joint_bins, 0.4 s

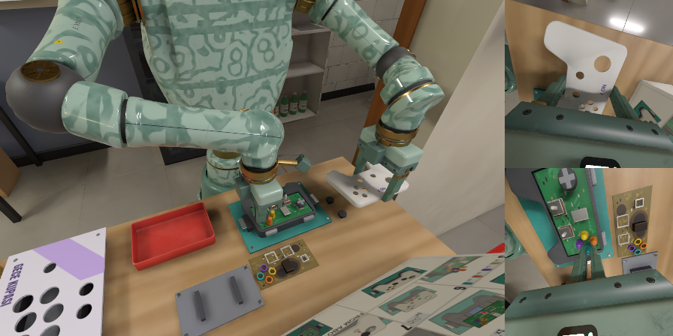R joints 79 21 -101 97 -134 90 -36, 420 -59 878, 0 1 -100, 100 -1 0, 8. L joints 53 35 -55 99 102 -125 4, 466 201 915, 0 0 -100, 100 0 0, 79. Torso joints 375. Base. Camera 730 -198 1302, -71 28 -65, 39 92 -2

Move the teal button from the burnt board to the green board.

127 127 128 127 127 127 128 1 128 128 128 128 128 128 128 160 128 128 128 128
